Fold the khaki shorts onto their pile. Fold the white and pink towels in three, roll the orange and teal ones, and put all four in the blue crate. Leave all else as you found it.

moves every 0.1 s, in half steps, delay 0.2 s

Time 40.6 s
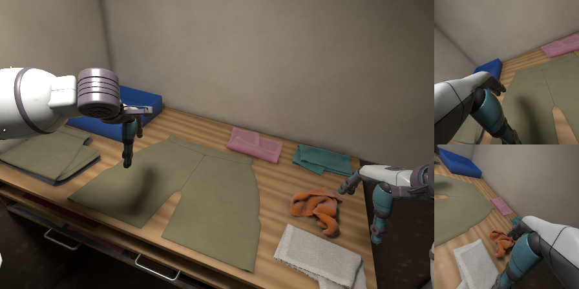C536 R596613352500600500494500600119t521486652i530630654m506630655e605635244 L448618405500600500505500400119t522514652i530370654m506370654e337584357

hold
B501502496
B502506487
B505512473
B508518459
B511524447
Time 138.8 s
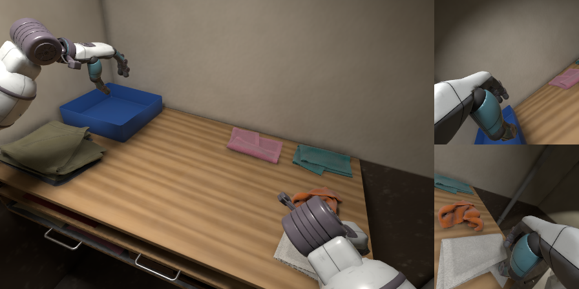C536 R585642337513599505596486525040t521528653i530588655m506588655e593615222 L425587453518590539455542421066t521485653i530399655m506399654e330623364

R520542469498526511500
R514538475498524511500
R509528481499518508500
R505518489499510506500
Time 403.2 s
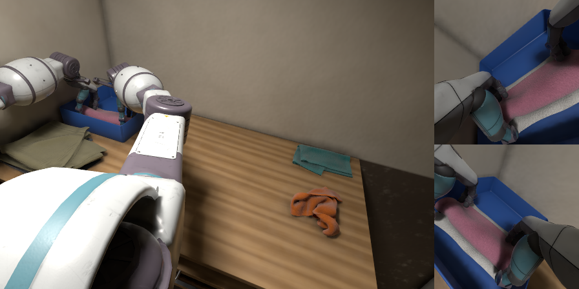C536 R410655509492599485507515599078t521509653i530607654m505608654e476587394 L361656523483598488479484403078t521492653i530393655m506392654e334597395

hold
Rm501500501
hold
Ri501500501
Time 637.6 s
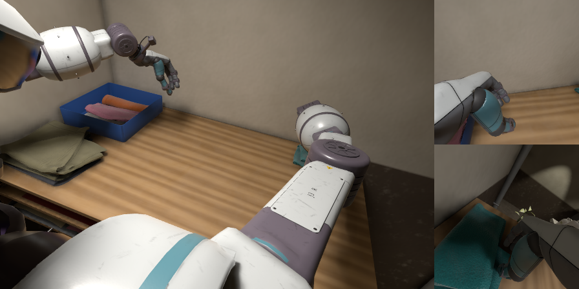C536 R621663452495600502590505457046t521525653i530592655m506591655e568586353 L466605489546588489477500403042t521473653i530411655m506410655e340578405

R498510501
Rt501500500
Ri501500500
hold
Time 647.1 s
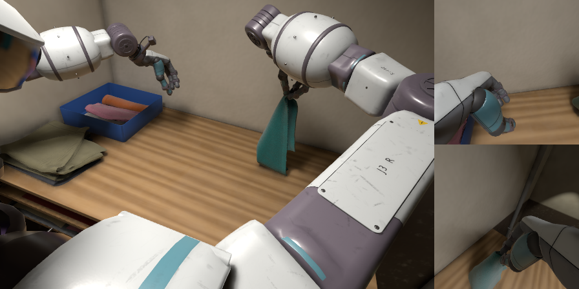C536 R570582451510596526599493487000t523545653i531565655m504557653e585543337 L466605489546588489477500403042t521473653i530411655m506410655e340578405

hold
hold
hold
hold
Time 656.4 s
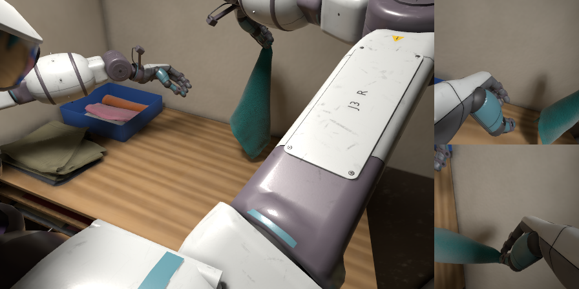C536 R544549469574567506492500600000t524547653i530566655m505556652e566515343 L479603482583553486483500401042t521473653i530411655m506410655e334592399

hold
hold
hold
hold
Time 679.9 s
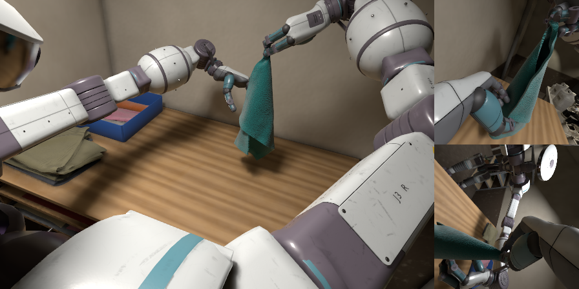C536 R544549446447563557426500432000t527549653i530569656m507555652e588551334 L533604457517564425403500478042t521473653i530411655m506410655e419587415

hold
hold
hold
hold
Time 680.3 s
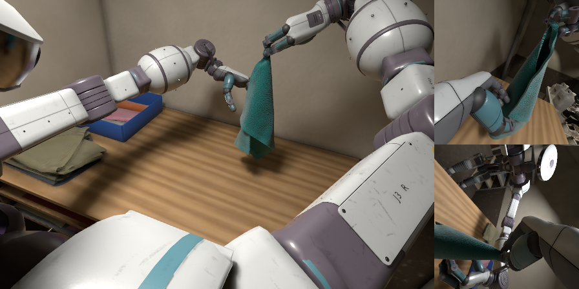C536 R544549446447563557427500432000t527549653i530569656m507555652e588551334 L533604457517564425403500478042t521473653i530411655m506410655e419587414

hold
hold
hold
hold
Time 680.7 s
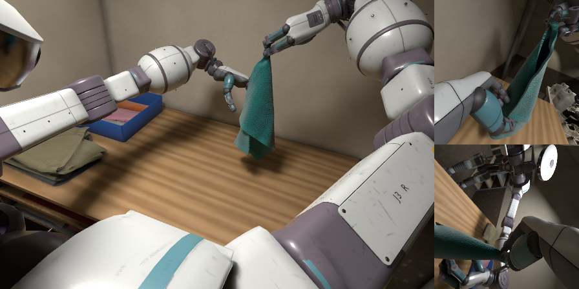C536 R544549446447563557427500432000t527549653i530569656m507555652e588551334 L533604457517564425403500478042t521473653i530411655m506410655e419587414

hold
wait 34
R500500500500502500500 L499500498
R500500500500504500500 L498500497
R499500498502508499500 L497500492
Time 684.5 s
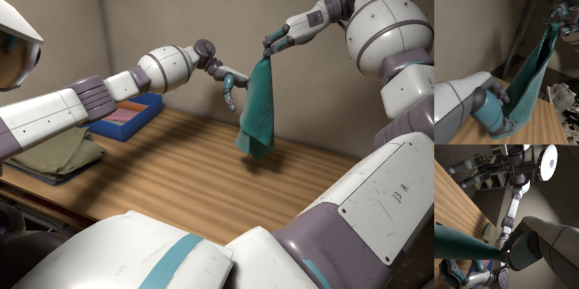C536 R544549446447563557427500432000t527549653i530569656m507555652e588551334 L533604457517564425403500478042t521473653i530411655m506410655e419587414

R499498498502512499500 L496500491
R499498498501514502500 L493502490
R499498498501514502500 L493502490
R499500498500514500500 L493502490
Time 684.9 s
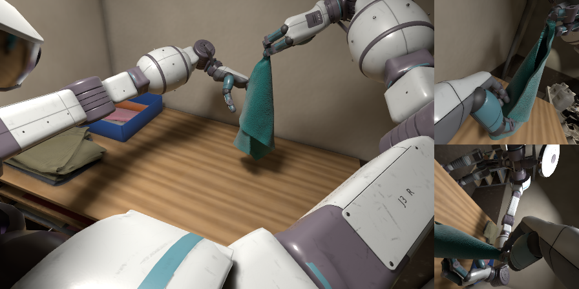C536 R544549446451563560423500437000t527549653i530569656m507555652e590552331 L532604456517564425403500478042t521473653i530411655m506410655e417588415

R497500500500514500500 L496502491
R500500500500514500500 L496502491
R500500500500514500500 L494504492
R500500500500510500500 L495502493
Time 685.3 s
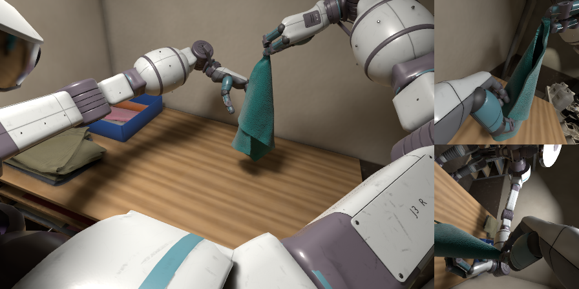C536 R544549447457563565417500445000t527549653i530569656m507556652e594553327 L531605454517564425403500478042t521473653i530411655m506410655e414590415

R499500498500506500500 L497500495
hold
hold
hold
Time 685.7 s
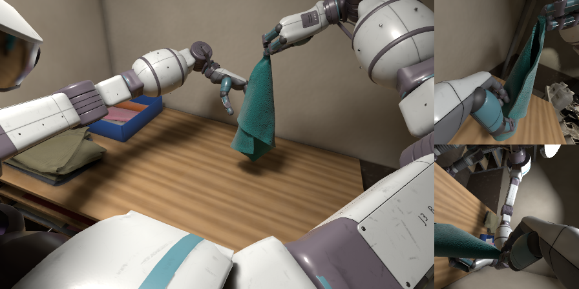C536 R544549447463563568413500451000t527549653i530568656m507556652e595553324 L530605452517564425403500478042t521473653i530411655m506410655e412591415

hold
hold
hold
hold
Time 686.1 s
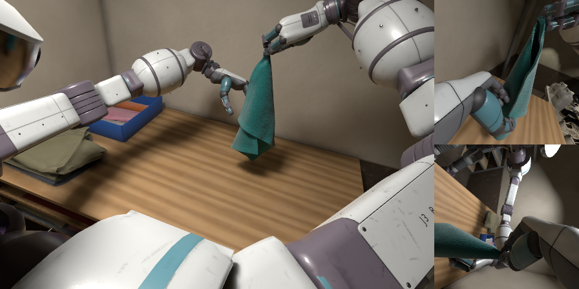C536 R544549447463563568412500452000t527549653i530568656m507556652e596553324 L530605452517564425403500478042t521473653i530411655m506410655e412591415

hold
hold
hold
hold
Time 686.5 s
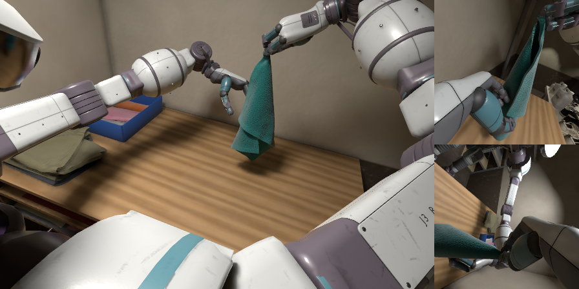C536 R544549447463563568412500452000t527549653i530568656m507556652e596553324 L530605452517564425403500478042t521473653i530411655m506410655e412591415

hold
hold
hold
hold
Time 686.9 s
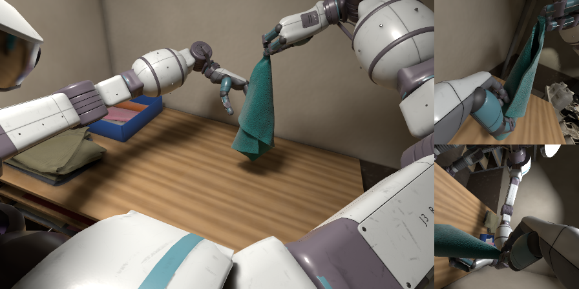C536 R544549447463563568412500452000t527549653i530568656m507556652e596553324 L530605452517564425403500478042t521473653i530411655m506410655e412591415

L499504498
L499506496
L498508494
L498510494
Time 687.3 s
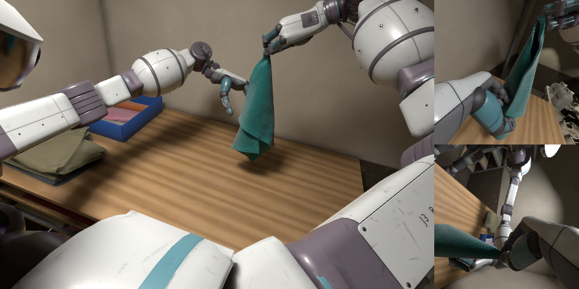C536 R544549447463563568412500452000t527549653i530568656m507556652e596553324 L530605452517564425403500478042t521473653i530411655m506410655e412591415

L497512495
L497512495
L497510495
L498508497
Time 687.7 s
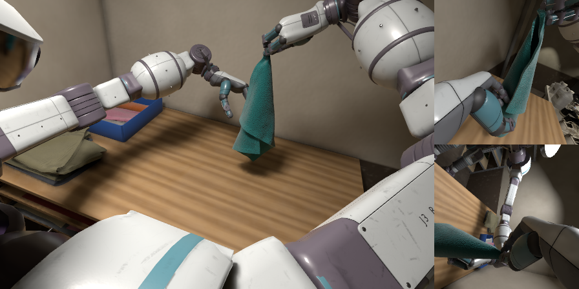C536 R544549447463563568413500452000t527549653i530568656m507556652e596553324 L530607451517564425403500478042t521473653i530411655m506410655e410593415

L499504498
hold
hold
hold
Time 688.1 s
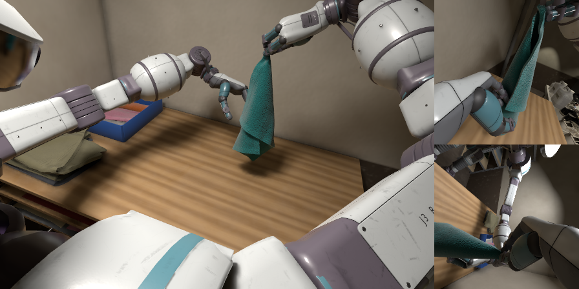C536 R544549447463563568412500452000t527549653i530568656m507556652e596553324 L529609450517564425403500478042t521473653i530411655m506410655e409595414

hold
hold
hold
hold
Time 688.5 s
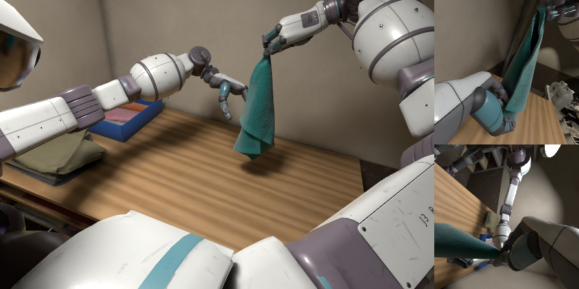C536 R544549447463563568412500452000t527549653i530568656m507556652e596553324 L529609450517564425403500478042t521473653i530411655m506410655e409595414

L500498497
L499496496
L500494493
L500492490
L500490490e492492503
L500490490e492492503
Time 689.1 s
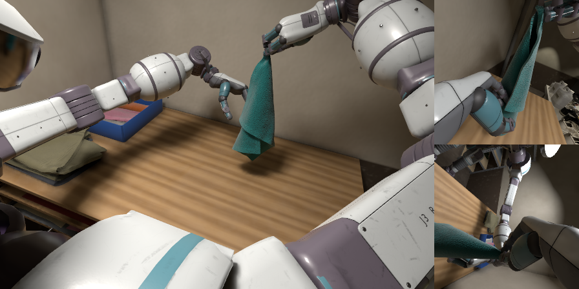C536 R544549447463563568412500452000t527549653i530568656m507555652e596553324 L529608449517564425403500478042t521473653i530411655m506410655e409595414

L501488492e494496502
L502492489e494502502
L501492492
L499494496
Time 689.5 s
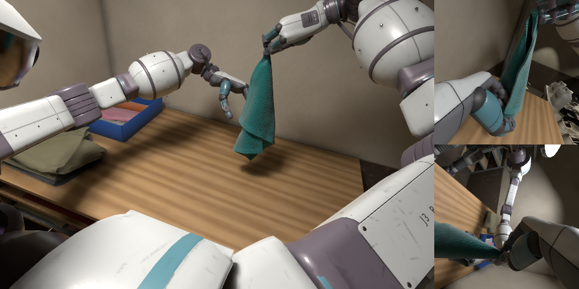C536 R544549447463563568413500452000t527549653i530568656m507555652e596553324 L529606447517564425403500478042t521473653i530411655m506410655e407594415

L499496498
R500500500
hold
hold
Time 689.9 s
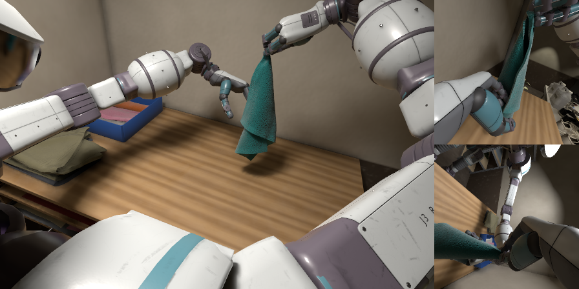C536 R544549447463563568412500452000t527549653i530568656m507555652e596553324 L529605446517564425403500478042t521473653i530411655m506410655e406594415

hold
hold
hold
hold
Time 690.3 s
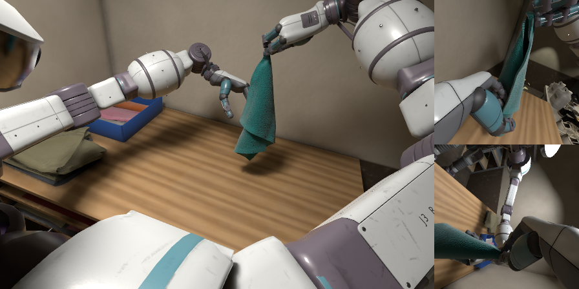C536 R545549447463563568412500452000t527549653i530568656m507555652e596553324 L529605446517564425403500478042t521473653i530411655m506410655e406594415

hold
hold
hold
hold
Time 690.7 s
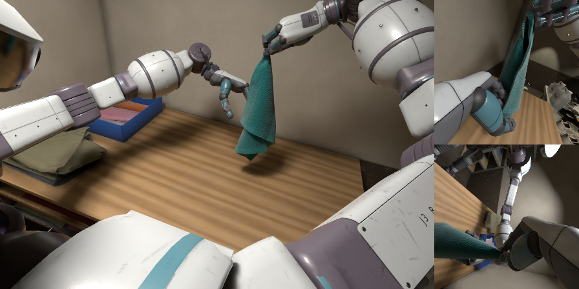C536 R544549447463563568412500452000t527549653i530568656m507555652e596553324 L529605446517564425403500478042t521473653i530411655m506410655e406594415

hold
hold
hold
hold
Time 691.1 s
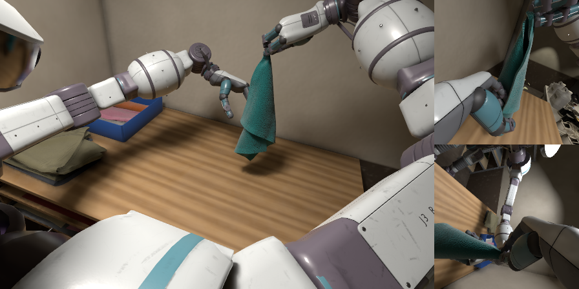C536 R544549447463563568412500452000t527549653i530568656m507555652e596553324 L529605446517564425403500478042t521473653i530411655m506410655e406594415

R500500500500502500500 L499502498t500498500i500501500m500501500
R500500500500506500500 Lt500495500i500505500m500504500
R499500498500508500500 L498502497t500494500i500508500m500508500
R499500498500508500500e508494487 L497502495t500494500i500505500m500510500
R499500498501508502500e508494487 L497502495t500495500i500506500m500505500
R499498498501508502500 L498502497t500496500i500504500m500504500
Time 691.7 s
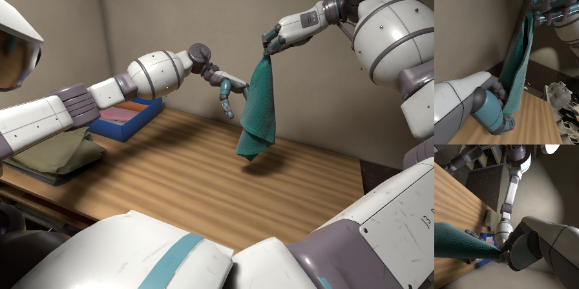C536 R545549447465563569411500455000t527549653i530568656m507555652e596553323 L529605445517564425403500478034t522469653i530415655m506414655e406594415

R500496500500508500500 L498500497t500500499i500501500m500501500
R499500498500508500500 L497506495t500494498i500504499m500504499
R497500500500508500500 L497504495t500499500i500501500m500501500
R499500498500508500500 L498502497t500497500i500503500
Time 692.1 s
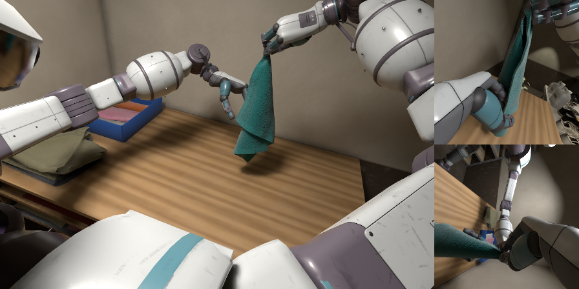C536 R544549447468563571409500459000t527549653i530568656m507555652e598552320 L529605445517564425403500478024t522465654i530421655m506420655e405595415

R500500500500506500500 L498500497t500492498i500506498m500502499
R502500499500506500500 Lt500501500i500499500m500499500
Lt499501501i500498500
L500502500
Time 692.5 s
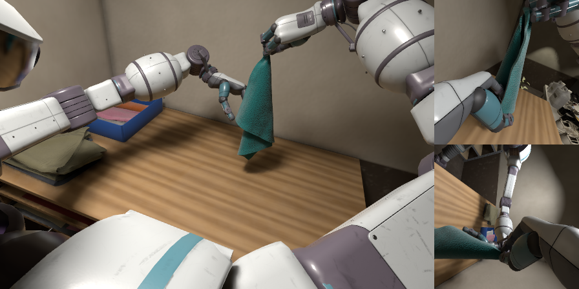C536 R544549447473563573406500465000t527549653i530568656m507555652e599552318 L528606444517564425403500478017t522461653i530424654m506422654e403595415

hold
hold
hold
hold
